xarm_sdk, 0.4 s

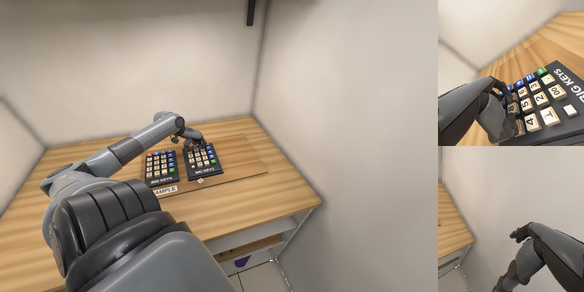R 449 -55 408, 0 1 -100, 100 -1 0, 96, tips 17 -13 122, 29 106 123, 6 107 125, -18 107 121. L 408 595 46, 2 0 -100, -98 20 -2, 8, tips 17 -29 107, 25 -62 109, 6 -45 63, -14 -43 57. Base. Head 50 42. Camera 104 63 607, 48 57 -67, 76 -65 0
right.set_servo_cartesian([448.8, -54.6, 408.5, 179.9, -0.3, 89.4])
right.set_gripper_position(850)
right.move_thumb(16.9, -12.7, 121.9)
right.move_index(29.1, 106.0, 123.5)
right.move_middle(5.6, 107.0, 124.6)
right.move_ring(-18.0, 106.8, 121.1)
left.set_servo_cartesian([408.1, 594.9, 46.2, -179.1, 0.0, -101.4])
left.set_gripper_position(70)
left.move_thumb(16.6, -28.9, 107.5)
left.move_index(25.3, -61.8, 108.7)
left.move_middle(5.6, -44.8, 63.3)
left.move_ring(-13.6, -43.1, 56.5)
base.move(0.0, 0.0, 0.0)
head.move(49.7, 41.8)

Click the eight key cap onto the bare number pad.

right.set_servo_cartesian([449.4, -54.1, 408.1, 180.0, -0.3, 89.4])
left.set_servo_cartesian([407.0, 594.4, 50.9, -179.8, -0.2, -102.9])
left.set_gripper_position(107)
left.move_thumb(17.1, -27.0, 107.5)
left.move_index(25.4, -63.9, 109.5)
left.move_middle(5.6, -44.3, 69.3)
left.move_ring(-13.5, -41.7, 61.5)
